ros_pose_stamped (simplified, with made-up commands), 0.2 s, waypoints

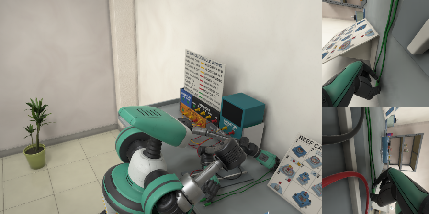R 333 -76 13, -66 -29 -69, 35 -94 6, 8, tips 13 30 124, 15 63 126, 6 43 75, -10 40 66, -22 39 60. L 781 -31 12, 73 7 -68, -15 99 -6, 8, tips 12 -31 124, 16 -64 126, 6 -43 74, -10 -41 66, -21 -39 60. Base. Camera -230 -911 948, 34 84 -43, 93 -38 0
right_pose: {position: {x: 0.3333, y: -0.0761, z: 0.0126}, orientation: {x: 0.907, y: 0.151, z: -0.381, w: 0.098}}
right_gripper: {position: 0.0081}
right_thumb: {thumb_x: 0.0134, thumb_y: 0.0303, thumb_z: 0.1244}
right_index: {index_x: 0.0153, index_y: 0.0634, index_z: 0.1257}
right_middle: {middle_x: 0.0062, middle_y: 0.0434, middle_z: 0.0747}
right_ring: {ring_x: -0.0097, ring_y: 0.0405, ring_z: 0.0657}
right_little: {little_x: -0.0215, little_y: 0.0390, little_z: 0.0600}
left_pose: {position: {x: 0.7814, y: -0.0313, z: 0.0117}, orientation: {x: -0.079, y: 0.912, z: 0.002, w: 0.403}}
left_gripper: {position: 0.0080}
left_thumb: {thumb_x: 0.0125, thumb_y: -0.0306, thumb_z: 0.1244}
left_index: {index_x: 0.0155, index_y: -0.0638, index_z: 0.1259}
left_middle: {middle_x: 0.0064, middle_y: -0.0435, middle_z: 0.0742}
left_ring: {ring_x: -0.0099, ring_y: -0.0405, ring_z: 0.0660}
left_little: {little_x: -0.0213, little_y: -0.0390, little_z: 0.0595}
base: {forward: 0.0000, left: 0.0000, turn_left: 0.000}

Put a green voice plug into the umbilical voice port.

right_pose: {position: {x: 0.3330, y: -0.0767, z: 0.0087}, orientation: {x: 0.907, y: 0.151, z: -0.381, w: 0.097}}
right_thumb: {thumb_x: 0.0154, thumb_y: 0.0298, thumb_z: 0.1246}
right_index: {index_x: 0.0151, index_y: 0.0632, index_z: 0.1257}
right_middle: {middle_x: 0.0062, middle_y: 0.0435, middle_z: 0.0750}
right_ring: {ring_x: -0.0097, ring_y: 0.0404, ring_z: 0.0655}
right_little: {little_x: -0.0212, little_y: 0.0398, little_z: 0.0595}
left_pose: {position: {x: 0.7810, y: -0.0313, z: 0.0040}, orientation: {x: -0.079, y: 0.913, z: 0.002, w: 0.400}}
left_thumb: {thumb_x: 0.0150, thumb_y: -0.0303, thumb_z: 0.1248}
left_index: {index_x: 0.0155, index_y: -0.0639, index_z: 0.1259}
left_middle: {middle_x: 0.0061, middle_y: -0.0436, middle_z: 0.0740}
left_ring: {ring_x: -0.0100, ring_y: -0.0406, ring_z: 0.0661}
left_little: {little_x: -0.0206, little_y: -0.0390, little_z: 0.0596}
base: {forward: -0.0001, left: -0.0001, turn_left: 0.000}
